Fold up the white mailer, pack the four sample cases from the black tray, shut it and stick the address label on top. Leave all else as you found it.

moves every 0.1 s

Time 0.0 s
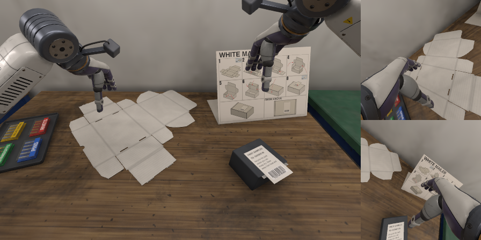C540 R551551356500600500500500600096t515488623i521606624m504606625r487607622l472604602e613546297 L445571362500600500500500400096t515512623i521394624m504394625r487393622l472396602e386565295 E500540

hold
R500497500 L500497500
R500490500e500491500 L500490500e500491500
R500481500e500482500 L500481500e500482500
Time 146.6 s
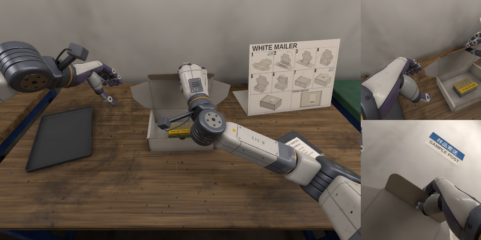C545 R501575374481537591490407536000t515536624i521550625m504549624r487547622l473549609e590601298 L451578358542589517504517402072t515497624i521410625m504409625r487409621l473410609e368554272 E500545

R500512494521500500500
R500514494521500500500
R500515495520501500500
R500517497518501500500
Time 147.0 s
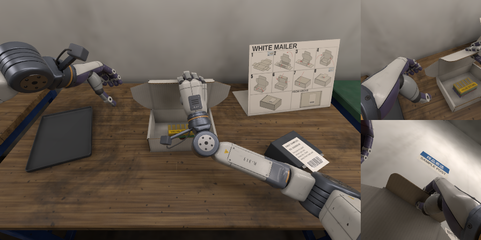C545 R502578371481510598490401509000t515538624i521551626m504550625r487548622l472549609e590609292 L451578358542589517504517402072t515497624i521410625m504409625r487409621l473410609e368554272 E500545

R500519499514500500500
R500519501509500500500t501518493i499487495m501494497r501496498l500499500
R499517503
R499510503
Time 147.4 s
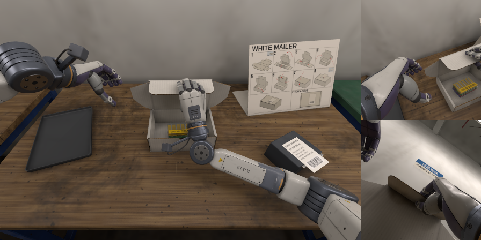C545 R502581371482498598490401496000t515538624i522552626m505551625r487549622l472549609e589611290 L451578358542589517504517402072t515497624i521410625m504409625r487409621l473410609e368554273 E500545

R499500501497500500500
R500492501493500500500
R500486503488500500500e503494504
R499487503488500499500e502494506
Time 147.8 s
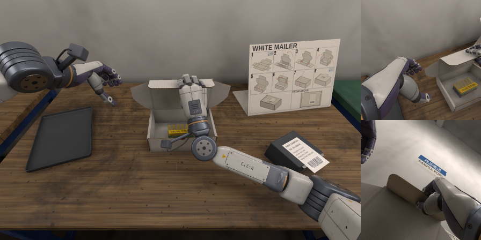C545 R502578371481509598490401507000t515537624i522551626m505549625r487548622l472549609e590611290 L451578358542589517504517402072t515497624i521410625m504409625r487409621l473410609e368554272 E500545

R499492502492500499500
hold
hold
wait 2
Rl501499500
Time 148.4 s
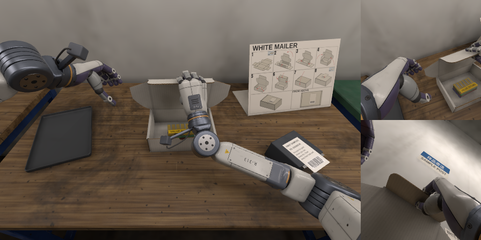C545 R501577371481514597489401512000t516537624i522551626m505549625r487548622l472549609e590609291 L451578358542589517504517402072t515497624i521410625m504409625r487409621l473410609e369554272 E500545

R500499500t500510497i498494498m500497499r501498499 Lt500488500i500511500m500512500r500512500l500511500
R500498500t499500500i500499500m500499500r500499500l499500500 Li500512500
Rt500498500i500502500m500502500r500502500l500501499 Lt500489500i500511500m500512500r500512500l500511500
R501498500t500497500i501507501m500505500r500505500l499505500 Lt500490500i500511500m500511500r500507500l499503500
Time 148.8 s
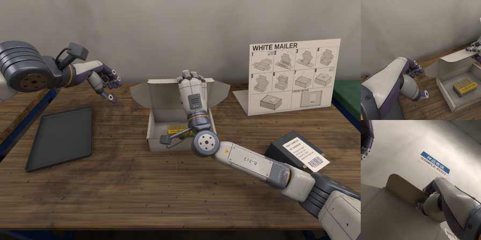C545 R501576371481514597489401512002t516534625i522551626m505550625r487548622l472549609e590609291 L451578358542589517504517402049t515485624i521422626m504422625r487422621l473421609e369554272 E500545

R501498499t500491499i501515499m500514500r499517500l500513500 Lt500492500i500505500m500505500r500505500l499505500
R500498499t500483499i501524498m500514500r499520500l500523501 Lt500498500i500505500m500505500r500505500
R501496491t499485499i499523495m500516500r500516500l500519500 Lt500497500i500502500
R504493476t499495501i498513498m499511501r501510500l500511500 Lt500497499i500504499
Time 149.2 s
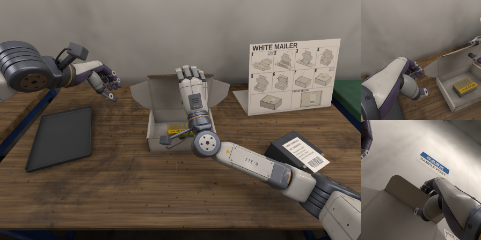C545 R502575368482513597489401512037t515519624i522575623m505567625r487568622l472571610e590609291 L451578358542589517504517402037t515480625i521428626m504428625r487427621l472426609e369554272 E500545

R513492468497499501500t500502501i498501501r501505500l501505499 Lt500498500i500501500
R523492469492499503500i499495502e526496485 Lt500499500
R534494482486498505500t500502500e534487486
R543497496480497507500e541477487
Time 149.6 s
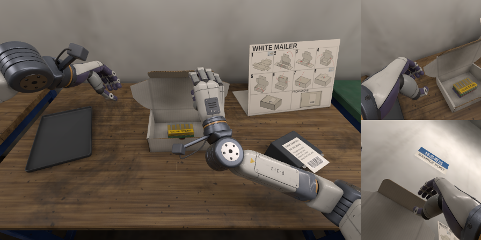C545 R512573358478526594494403525035t515522625i521572625m504571626r487572622l473574609e600608286 L451578358542589517504517402035t515478624i521428626m504429625r487428621l472426609e369554272 E500545

R549499506476497508500e546469486
R551498509474496508500e547461484
R548499511474496508500e544456484
R543500513474496508500
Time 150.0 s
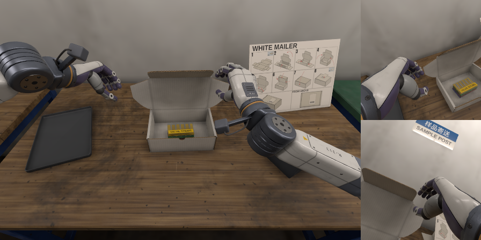C545 R532573362469554578502418558034t515522625i521571625m504571626r487572622l473574609e619593279 L451578358542589517504517402034t515478624i521428626m504429625r487428621l472426609e368554272 E500545

R533501517474497508500 L503500512498499498500
R524502521473497508500 L508501532495496493500
R516504525473497509500 L512501549492494489500
R511505528473496509500 L514502555491493487500e525501539
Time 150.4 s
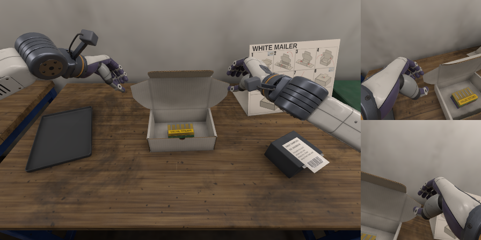C545 R541575370458575552507446584034t515522625i521571625m504571626r487572622l473574609e626579279 L455578372551585513511508401034t515478624i521429626m504429625r487428621l472426609e373555281 E500545

R508505528474496509500 L511501543494494490500
R507504527474496509500 L505499521498496495500
R506504527474496508500 L501499505500498498500
R506505527474496508500e482486526
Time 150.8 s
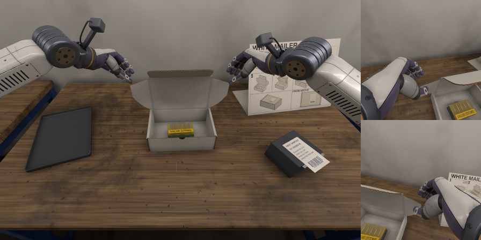C545 R543577380447582520506480598034t515522625i521571625m504571626r487572622l473574609e622572288 L457578380557582512516504401034t515478624i521429626m504429625r487428621l472426609e379555289 E500545

R504504521480497507500
R502502511490499504500
R501501502497500501500
hold
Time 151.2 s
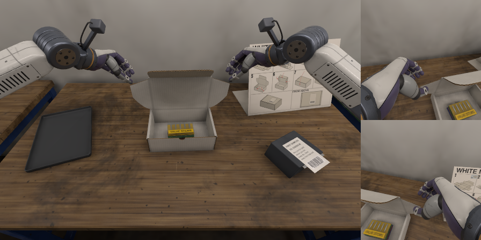C545 R544578384443582507504495600034t515522625i521571625m504571626r487572622l473574609e617570293 L457578380557582512516504401034t515478624i521429626m504429625r487428621l472426609e379555288 E500545

hold
hold
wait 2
R500500500
hold
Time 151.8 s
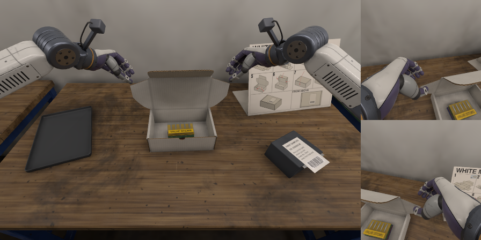C545 R544578384443582507505494600034t515522625i521571625m504571626r487572622l473574609e618570293 L457578380556582512516504401034t515478624i521429626m504429625r487428621l472426609e379555288 E500545

R500501501
hold
hold
R492510501t500506500i500496501m500494500r500495500l500495500 L507510501t500495500i500506500m500505500r500505500l501506500
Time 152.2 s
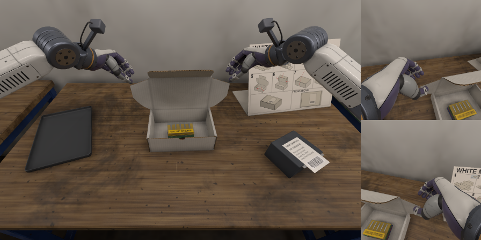C545 R544578384443582507505494600034t515522625i521571625m504571626r487572622l473574609e617570293 L457578380556582512516504401034t515478624i521429626m504429625r487428621l472426609e379555288 E500545

R485520502 L514520502
R483525502i500495500m500494500r500495500l500495500 L516525503t500495500i500506500m500505500r500505500
R486521502t500505500i500492500m500494500r500495500l500496500 L514521503t500496500i500506500m500505500r500505500l500505500
R489515500t500505500m500494500r500495500l500496500 L510514501t500496500i500506500m500505500r500505500l500505500
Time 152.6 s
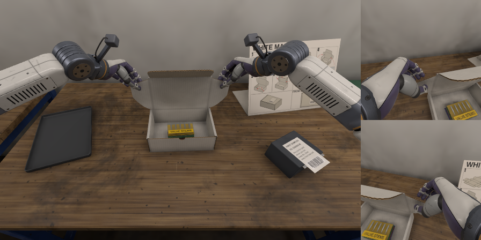C545 R538588385443582507505495600020t515529625i521564626m504563626r487565622l473568609e615574294 L463587381556582512516504401021t515472624i521437626m504435625r487435622l473433609e382559291 E500545

R494508500i500493500m500494500r500495500l500496500 L506508500t500496500i500506500m500505500r500505500
R497503500t500505499i500492499m500494499r500495500l500496500 L503503500t500496500i500506500m500505500r500505500l500505500
Rt500505500i500493500m500494500r500495500l500496500 Lt500496500i500506500m500505500r500505500l500505500
Ri500494500m500494500r500495500l500496500 Lt500496500i500506500m500505500r500505500l500505500
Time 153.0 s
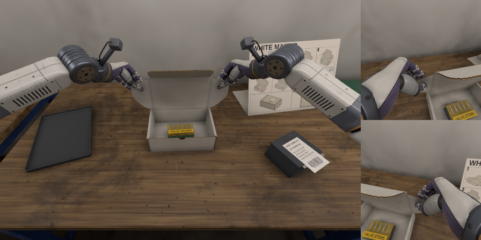C545 R536589385443582507505494600006t515535624i521555626m504556626r487559622l473563609e614575295 L464589381556582512516504401009t515467624i521444626m504442626r487441622l473439609e382560292 E500545

Rt500503500i500494500m500495500r500495500l500496500 Lt500495500i500507500m500505500r500505500l500505500
Rt500505500m500495500r500495500l500496500 L500500500t500495500m500505500r500505500l500505500
Rr500495500l500496500 Lt500495500m500506500r500505500l500505500
Rt500504499i500496499m500498499r500492500l500489500 Lt500498500i500503499m500502500r500506500l500505500
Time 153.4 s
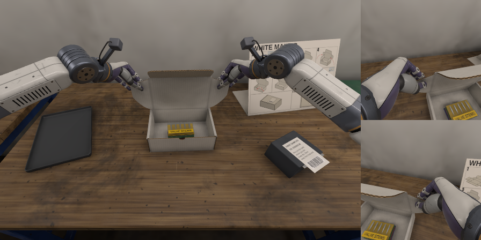C545 R537589385443582507505494600000t515536625i521552626m504552626r487553622l473557609e614575295 L464589381556582512516504401001t515464625i521448626m504447626r487446622l472445609e382560292 E500545

R500501500500501500500t501510496i500493497m500497497 L500500499499499500500t500493498i500506498m500501499r500501499l500506500
R500501498500507500500t502517493i499490496m501496497r501497499l500493500 L501501497499492500500t501486495i499508497m500502498r501502499l500505500
R499501495499514500500t502519492r501496498 L502501495500486500500t502481492i499510496m500503497r501503499
R499500493499518500500t502519493 L502500494500482500500t501483493r501502499
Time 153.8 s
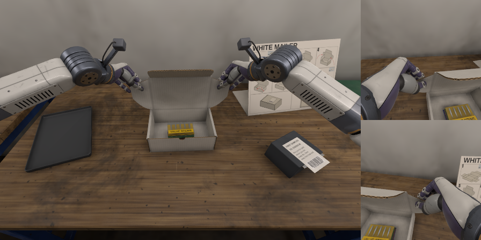C545 R536589384444582512514495599000t515537624i521550625m504551625r487551623l472549609e614575294 L464589380555582517525503403000t515462624i521449626m504447625r487446622l472451609e383560292 E500545

R499500493500519500500i499491496m500496498r500496498 L502500494500481500500t502483494i499512496m500505498r500503499
R498500494500519500500r501496498e497500503 L502500494500480500500t502483494r500504498
R498500494500519500500r501495498 L503500493500481500500
R496500493500520500500 L505501492500481500500t502481493i499509496e514498513
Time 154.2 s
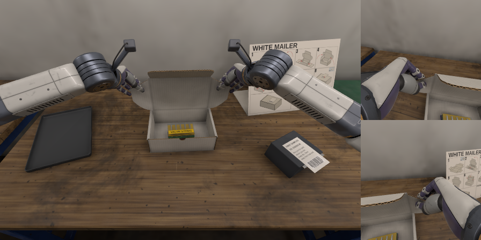C545 R536589382450582529542494590000t515537624i521549625m504551625r487552623l472549609e613576295 L465589378548582533553503415000t515463625i521451625m504448625r487446622l472451609e385560295 E500545

R495500492500520500500 L506501492500480500500e516496515
R493500491500520501500 L508501492500480500500e519497517
R492500491500520501500 L509500492500480500500e522502518
R487500490499519501500 L514500491499481499500e527503520
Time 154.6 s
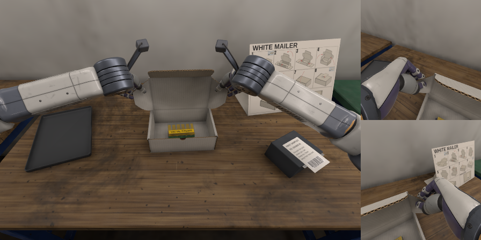C545 R535589379460581542566494575000t515538624i521551625m504551625r487551623l472549609e608578300 L466589376537581545575504433000t515463625i522451625m504448625r487447622l472451609e392560301 E500545

R483500489499519500500 L518501490500481499500e532502522
R481501490500515500500i499488496m500496499 L520501491501485500500e531501520
R481501492502509500500t501515494m500497499 L519501493501491501500e527500516
R484502493503503500500 L517502494502496500500t502482493i497512495m501501499
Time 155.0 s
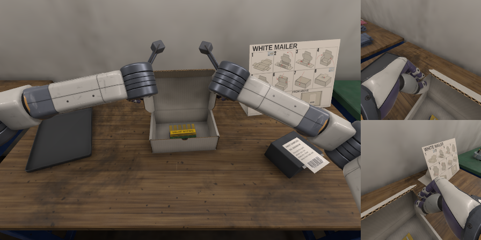C545 R530589376469580551580493560000t519540624i521557627m504549625r488547621l472549609e598578306 L472589373527581553586504449000t517462625i522448626m504451624r487450620l472451609e402561308 E500545

R486504491505500501500t498514495m500499500 L515504493505500500500
R489510483510498501500 L512510484511501501500m500501499
R491516475516498501500t495513495 L509516475517502501500
R493521472519497500500 L507521472520502501500
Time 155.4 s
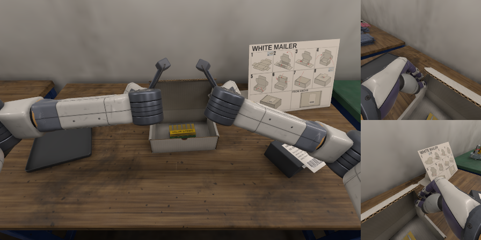C545 R529592369470569565581483556000t520540624i521559628m504549625r488547621l472549609e599583304 L474592366525569568587515453000t517462624i519447626m504451623r487450620l472451609e403564309 E500545

R493523475519497500500e513521482 L506524475519502501500t499483493
R494526478519496501500t493511495m500497498e511520482 L505527478518502501500
R495528479518496501500e510521481 L504530480517503501500e502534493
R496531482518496500500 L503533483517503501500e502541489
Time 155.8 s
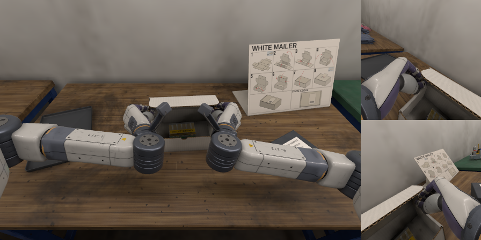C545 R529598361469551580581471550000t519539624i521559628m504548624r488547621l472549609e604591296 L474598359525551582586527457000t517462624i519447626m504452623r487450620l472451609e403574307 E500545

R496531486518497500500e503526478 L502533486518502501500e503541487
R496530489516497500500e500530476 L502532489517502501500t498483493e504538487
R496527491514497500500e498529477 L502529492514502501500e504534486
R496518495508498499500e498518486 L502519496508501501500e503521491
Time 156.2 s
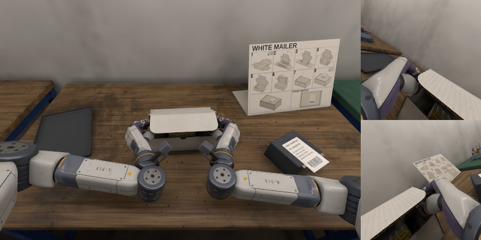C545 R530609356467528590581459542000t517538624i521557627m504548624r488547621l472549609e605602287 L474609353525528593586538466000t517463624i519447626m504452623r487450620l472451609e404589301 E500545

R495508499503498499500t495514495i499482494m501500500 L502510499t497482493
R495503501
hold
hold
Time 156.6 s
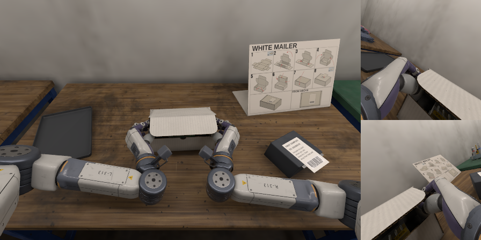C545 R530610356467526591581459541000t517538624i523557627m505548624r488547621l472549609e605604285 L474609353524526593586538467000t517463624i519447626m504452623r487450620l472451609e405591300 E500545

Lt496482494
Rt496511496i498486496 L503504501t497487495i500511496
Rt499504499i499495499 Lt499496499i501504499e499503498
Rt500499500i500501500m500501500r500501500l500501500 Lt500501500i500499501m500499500r500499500l500499500
Rt500497500i500503500m500503500r500503500l500504500 Lt500503500i499496501m500496500r500496500l500496500
Rt499495500i501507501m500506500r500504499l500505500 Lt499506500i499494501m500494500r500494500l500495500
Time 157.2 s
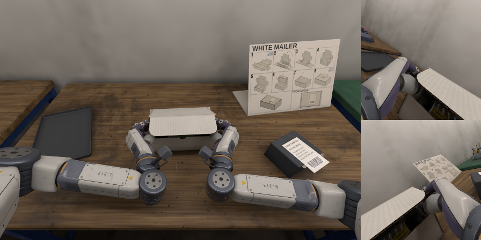C545 R529610355467527590581459542003t518536625i522559628m505549624r488548621l472550609e605604285 L474610353525527593586538466003t517463625i519441628m504450623r487449620l472450609e405592299 E500545

Rt498483499i500517497m500516500r500517500l499521500 L501502501499501501500t499517499i499485498m500484501r500483501l500479500e499503498
Rt498475499i499527495m500527501r499530501l499525501 Lt499513500i501483496m500485501
Rt498482499i499525493r500525501l499523500 Lt499509500i502482496m500483502
Rt499492500i499511498m499515501l501513500 Lt499502500i502496498m500491501r500493500l501492500
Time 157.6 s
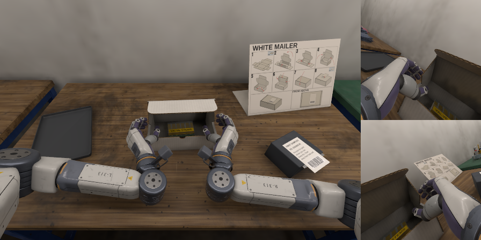C545 R529610355466527590580458543048t515515624i522583624m505573625r487574622l471575610e605604285 L475610353525528593585539465034t516478624i519425625m504433624r487433621l472430609e404593299 E500545

Ri499498501r500506500l501507499 Li502503501r500495500
Ri500493502 Li501507501m500499501
Ri500495501m500501500
hold
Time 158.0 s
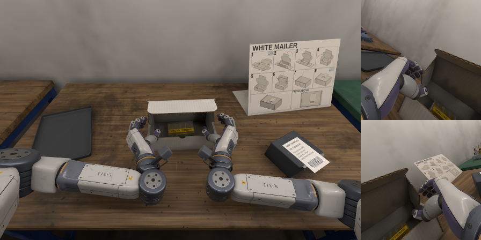C545 R529610355466528590580458543050t515514624i521580625m504579625r487580622l472582609e605604285 L474610353525528593585539465035t515478624i521428625m504428625r487428621l473426610e404593299 E500545

hold
R500500499 Le499506495
L500500499
R500500499 L500501499e499509493
